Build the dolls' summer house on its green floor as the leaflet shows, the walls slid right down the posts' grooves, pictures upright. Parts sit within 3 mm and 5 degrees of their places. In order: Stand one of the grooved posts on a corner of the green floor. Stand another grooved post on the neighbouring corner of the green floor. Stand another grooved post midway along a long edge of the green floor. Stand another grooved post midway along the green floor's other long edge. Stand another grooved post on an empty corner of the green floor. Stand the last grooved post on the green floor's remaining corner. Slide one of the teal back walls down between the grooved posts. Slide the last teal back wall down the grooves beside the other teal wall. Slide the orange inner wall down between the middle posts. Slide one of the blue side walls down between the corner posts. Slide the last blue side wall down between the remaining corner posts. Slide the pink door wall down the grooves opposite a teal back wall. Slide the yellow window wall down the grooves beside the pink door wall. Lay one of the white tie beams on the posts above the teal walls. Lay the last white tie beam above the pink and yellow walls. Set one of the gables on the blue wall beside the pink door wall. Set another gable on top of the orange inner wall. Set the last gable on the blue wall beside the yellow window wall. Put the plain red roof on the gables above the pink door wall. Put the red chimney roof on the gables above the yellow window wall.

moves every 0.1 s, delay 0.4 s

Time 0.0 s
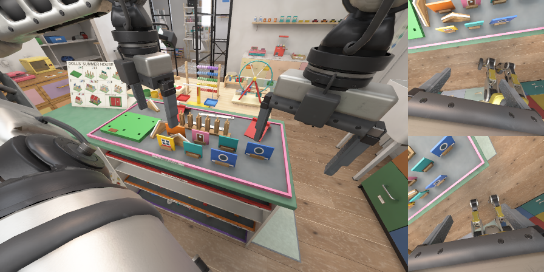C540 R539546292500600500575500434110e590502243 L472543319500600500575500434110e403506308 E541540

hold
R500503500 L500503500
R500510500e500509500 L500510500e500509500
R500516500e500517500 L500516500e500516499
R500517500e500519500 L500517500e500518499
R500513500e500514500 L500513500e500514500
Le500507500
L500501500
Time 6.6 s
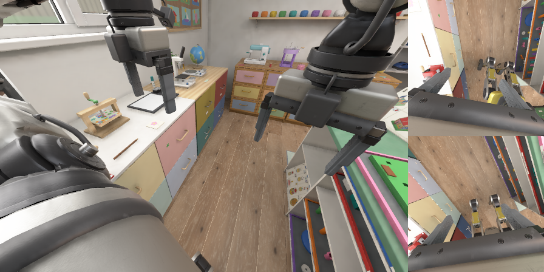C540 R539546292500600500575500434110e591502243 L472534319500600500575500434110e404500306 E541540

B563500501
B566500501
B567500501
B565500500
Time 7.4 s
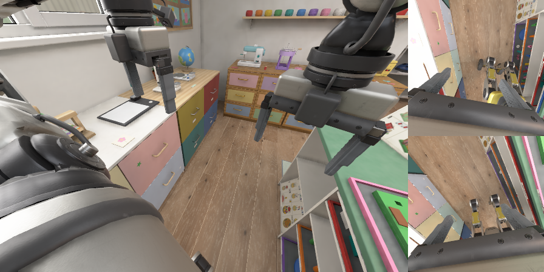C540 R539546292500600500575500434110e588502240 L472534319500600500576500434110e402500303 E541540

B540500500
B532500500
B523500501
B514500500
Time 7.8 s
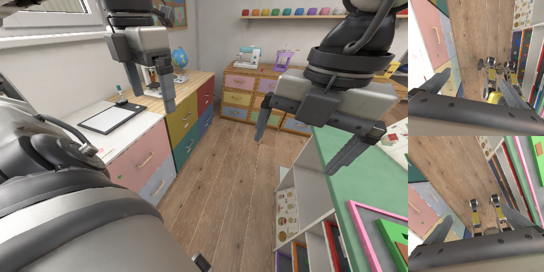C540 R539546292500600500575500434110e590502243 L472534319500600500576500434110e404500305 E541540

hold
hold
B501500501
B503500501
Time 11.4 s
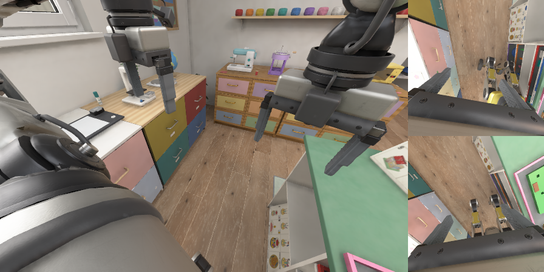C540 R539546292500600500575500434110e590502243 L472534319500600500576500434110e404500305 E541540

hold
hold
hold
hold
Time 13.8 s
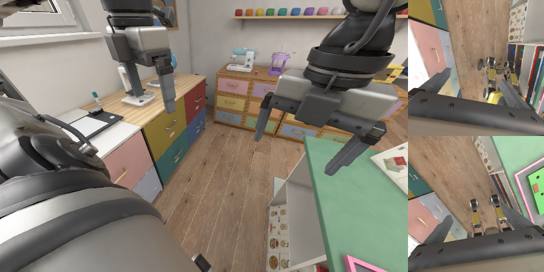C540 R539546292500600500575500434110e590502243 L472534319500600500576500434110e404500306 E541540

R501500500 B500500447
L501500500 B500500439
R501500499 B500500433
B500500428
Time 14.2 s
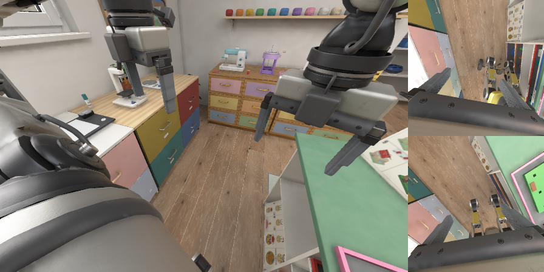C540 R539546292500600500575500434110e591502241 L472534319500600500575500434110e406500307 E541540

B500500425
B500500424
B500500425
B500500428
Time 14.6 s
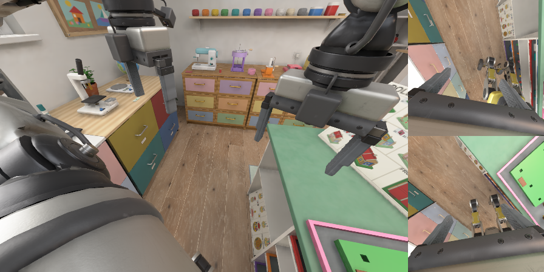C540 R539546292500600500575500434110e591502243 L472534319500600500575500434110e405500306 E541540

B500500433
B500500439
B500500446
B500500455
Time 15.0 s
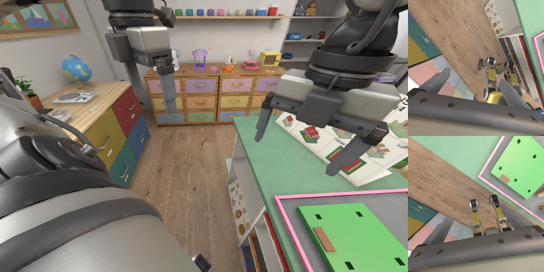C540 R539546292500600500575500434110e591502243 L472534319500600500576500434110e405500306 E541540

B500500465
R499500501 L499500500 B500500476
B500500487
L499500500
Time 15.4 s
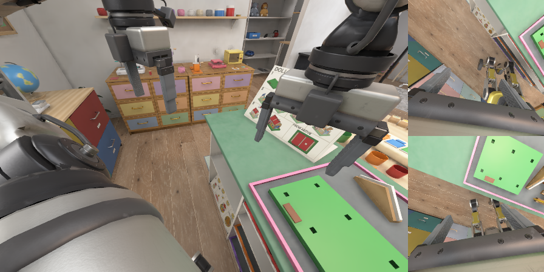C540 R539546292500600500575500434110e591502243 L472534319500600500576500434110e404500306 E541540

hold
hold
hold
hold
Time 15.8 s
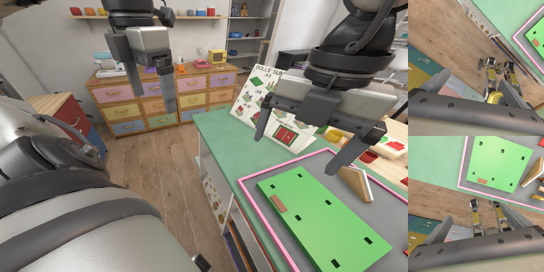C540 R539546292500600500575500434110e590502243 L472534319500600500576500434110e404500306 E541540

E493500
E472501
E442502
E409502
E382503
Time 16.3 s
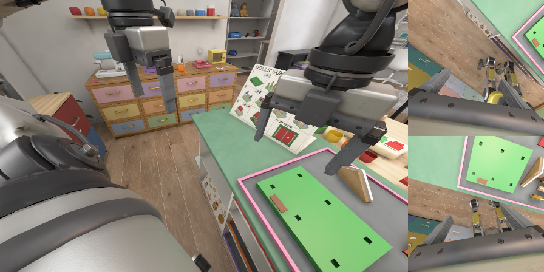C540 R539546292500600500575500434110e590502243 L472534319500600500576500435110e404500305 E541540

E364503
E357504
E363504
E380503
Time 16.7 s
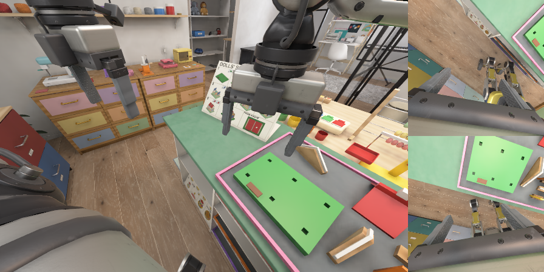C541 R515546302500600500593500464110e580502273 L443534305500600500593500464110e384500269 E521541

E407502
E442501
hold
hold
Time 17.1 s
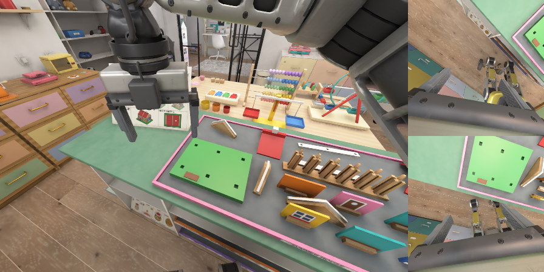C542 R470546298500600500597500523110e540501311 L410534259500600500597500523110e381500196 E487542

hold
hold
hold
hold
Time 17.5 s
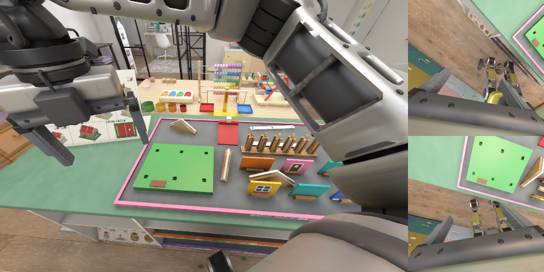C542 R457546291500600500591500542110e523501317 L405534240500600500591500542110e390499173 E475542

hold
R501500501
R502500506500501500500
R505499513500502501500
R509499520500502502500
R514499527499503502500
R519500533499504502500
R523502538500505502500
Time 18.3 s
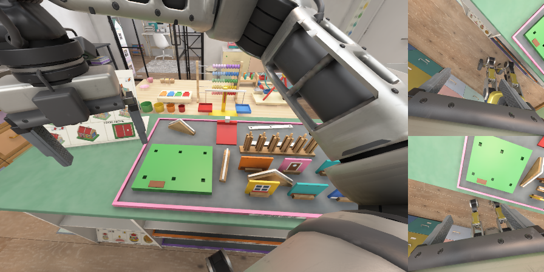C542 R458545293500600500591500541110e525502318 L405534240500600500591500542110e390499173 E475542

R528503541500506502500
R534504543500507502500
R541507544500507502500
R546509543500508501500
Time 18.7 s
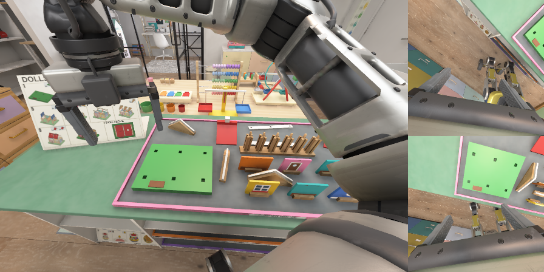C542 R465545305496600499593504536110e537505323 L405534240500600500591500542110e390499173 E475542

R550511540500509500500
R554513536501508499500e548520495
R556515532501508499500
R557515527500509499500
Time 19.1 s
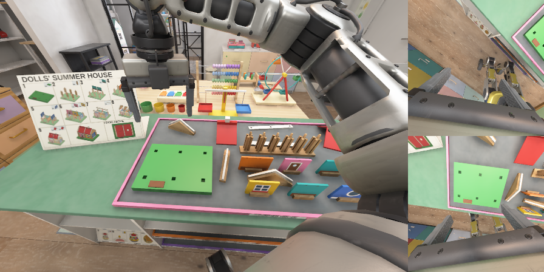C542 R478547322493600499596507528110e552509325 L405534240500600500591500542110e390500173 E475542

R557515521500508498500
R555515516500507497500
R551514511500507497500
R546512507499507497500
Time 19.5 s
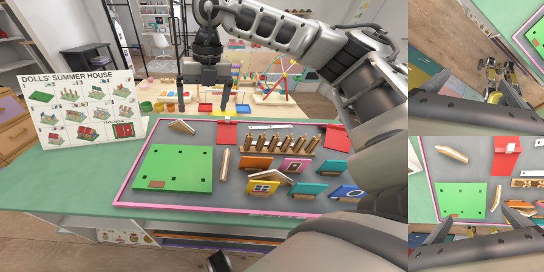C542 R502553338493600501599507515110e574518323 L405534240500600500591500542110e390500173 E475542

R540511504499506497500
R533509502500504498500
R525506501500503498500
R516504500
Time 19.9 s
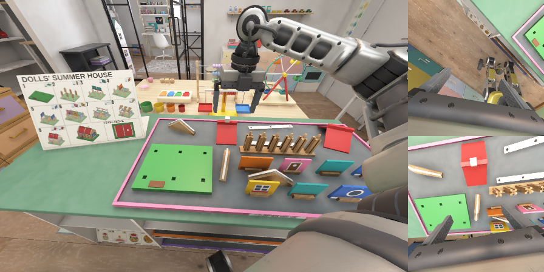C542 R527560346496600501600504503110e591523315 L405534240500600500591500542110e390499173 E475542

R508502500500501499500
R503501500500501500500
hold
hold
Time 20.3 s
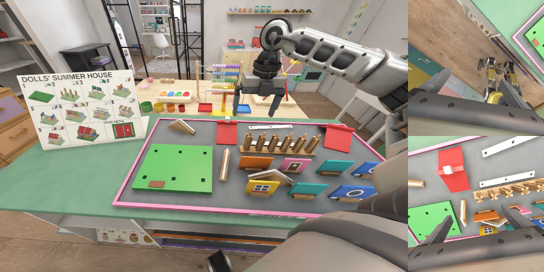C542 R542564347499600500600501496110e600526308 L405534240500600500591500542110e390499173 E475542

hold
hold
R500508500500500500460
R500517500500500500460
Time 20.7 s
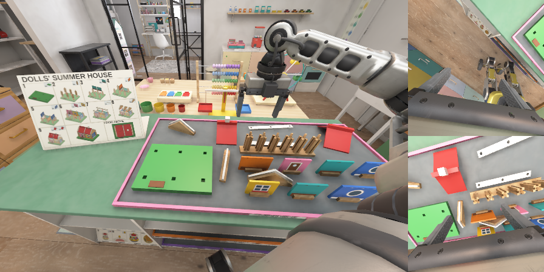C542 R544564347500600500600500495110e602526307 L405534240500600500591500542110e390499173 E475542

R500526500500500499460
R500529500500500499468
R500524500
R500517499
R500508500
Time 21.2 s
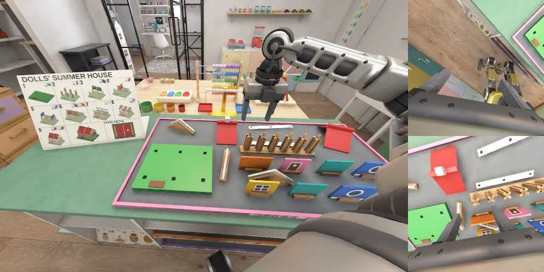C542 R544569347500600500600500495070e602527306 L405534240500600500591500542110e390499173 E475542

R500502500
hold
hold
R500507500
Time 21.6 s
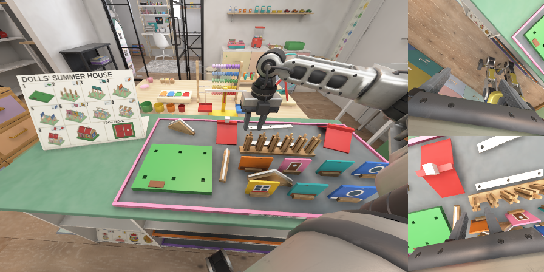C542 R544579347501600500600499495038e602530306 L405534240500600500591500542110e390499173 E475542

R500516500499500501500
R500524500
R501528500500500500500
R500528500
R500526500
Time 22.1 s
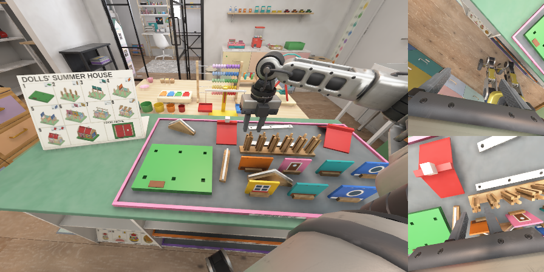C542 R544581347500600500600500495038e603530306 L405534240500600500591500542110e390499173 E475542

R500519500
R500512500
hold
R500501500
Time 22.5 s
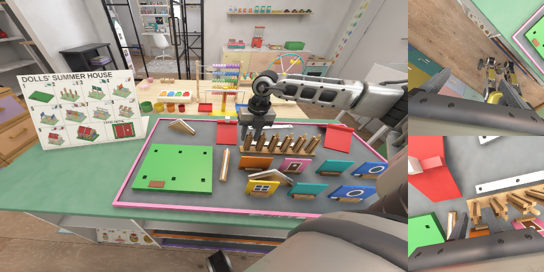C542 R544593347500600499600500495038e603533306 L405534240500600500591500542110e390499173 E475542

hold
hold
R500500500500500500462
hold
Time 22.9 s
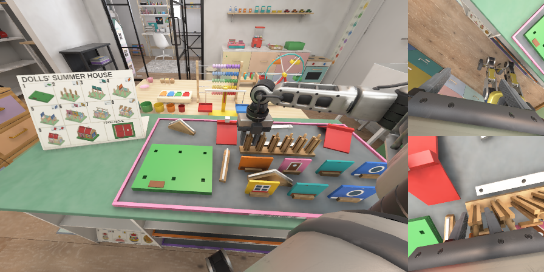C542 R544598347500600499600500495038e602534306 L405534240500600500591500542110e390499173 E475542

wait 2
R500496500
R500488500
R500480500
R500474500
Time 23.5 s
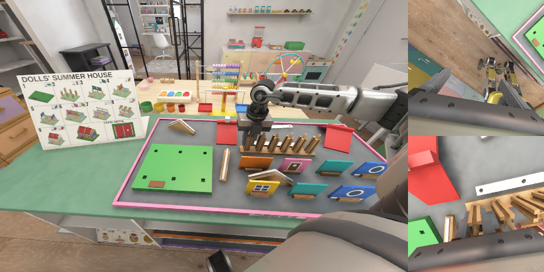C542 R544598347500600499600500495021e602534306 L405534240500600500591500542110e390499173 E475542

R500473500
R500476500
R500484500
hold
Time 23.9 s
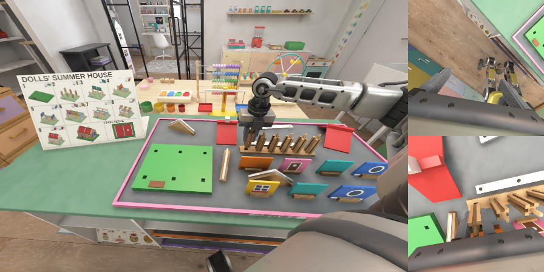C542 R544590347500600500600500495021e603533306 L405534240500600500591500542110e390499173 E475542

R500499500
hold
hold
R490500500
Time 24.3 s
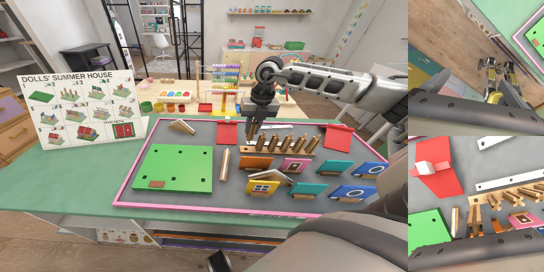C542 R544583347500600499600500495021e603531306 L405534240500600500591500542110e390499173 E475542

R478500499
R467500498e480497518 Le500500500
R460500498e474496522
R454499498
R450500498
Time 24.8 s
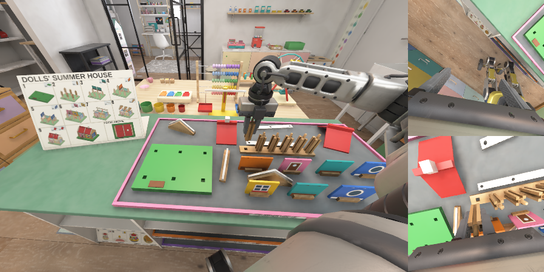C542 R539583347500600499600500495021e600532309 L405534240500600500591500542110e390499173 E475542

R449502498
R450503497
R450502497
R450502497500501501500
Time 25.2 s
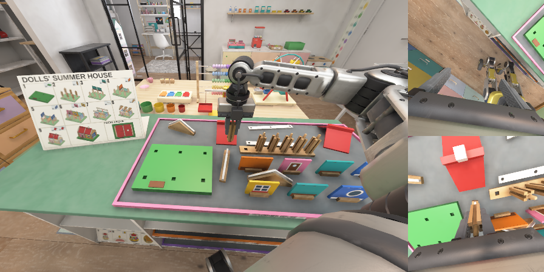C542 R519583346501600499600499495021e586531319 L405534240500600500591500542110e390500173 E475542

R450503497
R450503498e454497508
R450503498e452497504
R450502497
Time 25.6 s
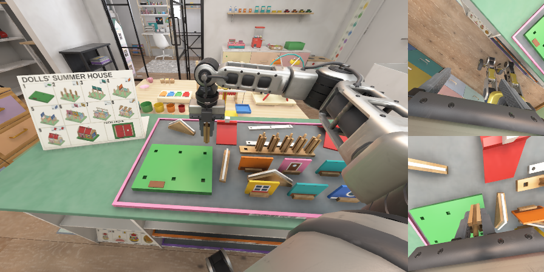C542 R500584345500600499600499495021e571532325 L405534240500600500591500542110e390500173 E475542

R450502497
R451503498
R456504498
R463506498
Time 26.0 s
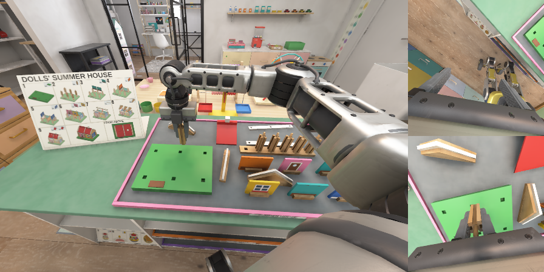C542 R474585344500600499600500494021e545531328 L405533240500600500591500542110e390499173 E475542

R475509499
R486511500
R495508501
hold
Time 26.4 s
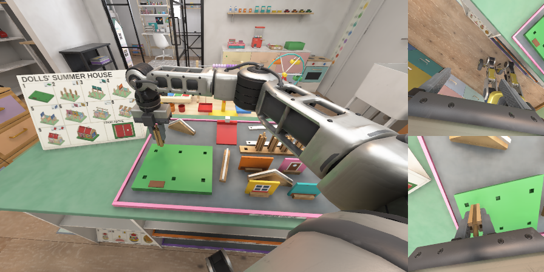C542 R457586343500600499600500494021e529532326 L405533240500600500591500542110e390499173 E475542

hold
R500499500
hold
hold
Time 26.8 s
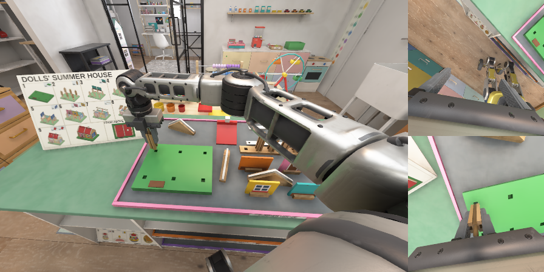C542 R451590342500600499600500494021e520534323 L405533240500600500591500542110e390499173 E475542

R500504500
R500508500
R500510500
R500508500
R500507500
R500506500
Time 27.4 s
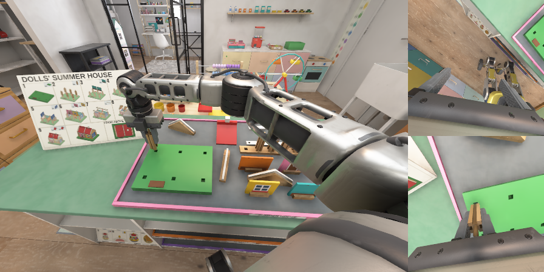C542 R451592343500600499600500494021e520534323 L405533240500600500591500542110e390499173 E475542

R500505500
R500504500
hold
hold
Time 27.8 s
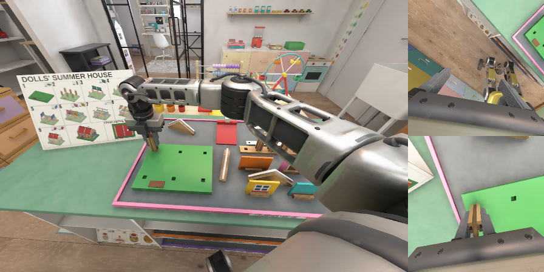C542 R451595343500600499600500494021e520536323 L405533240500600500591500542110e390499173 E475542

R500501500500500500515
hold
hold
hold
R500498500
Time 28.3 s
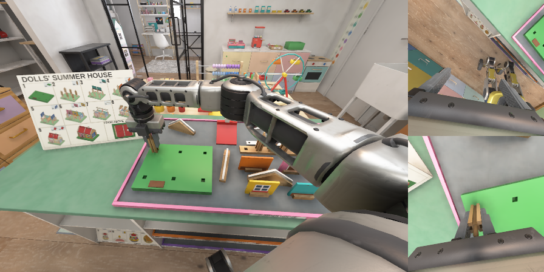C542 R451596343500600499600500494021e520537323 L405533240500600500591500542110e390499173 E475542

R500489500
R501478500
R502466500
R505459500
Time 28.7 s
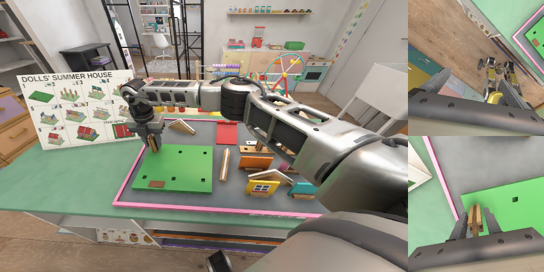C542 R451596342500600499600500494036e520537323 L405533240500600500591500542110e390499173 E475542

R519464501
R536475501
R547488502
R551497502
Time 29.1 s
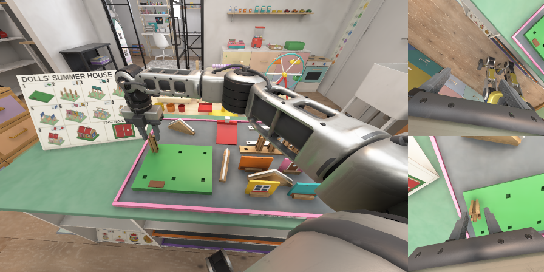C542 R452584343500600499600500494036e521532323 L405533240500600500591500542110e390499173 E475542

R553501502
R554502502
R554502502
R553502502
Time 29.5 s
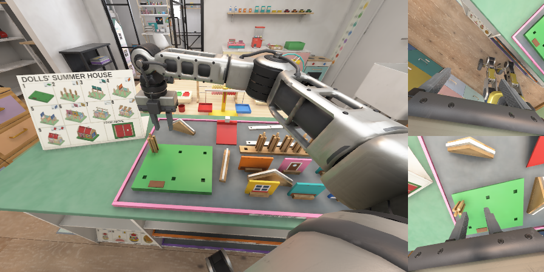C542 R468575343499600500600501494036e536527327 L405533240500600500591500542110e390499173 E475542

R553502502
R553502502
R553502502
R553502502500499499500
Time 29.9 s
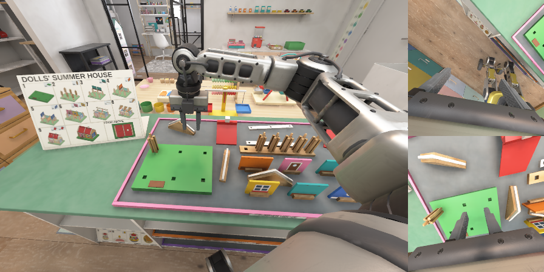C542 R492576344499600500600501494036e559528328 L405533240500600500591500542110e390499173 E475542

R553501502
R553501502
R553501502
R552502502
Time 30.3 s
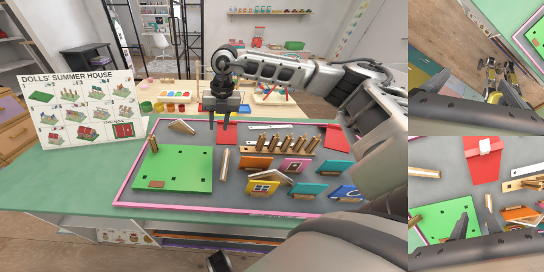C542 R515576345499600500600501495036e581529322 L405533240500600500591500542110e390499173 E475542

R547503501
R540503501
R529504501
R519506501
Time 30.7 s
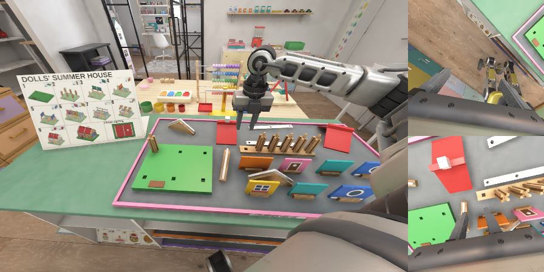C542 R539577346500600500600500495036e598530310 L405533240500600500591500542110e390499173 E475542

R509511501
R503517501
R500523500
R500528500
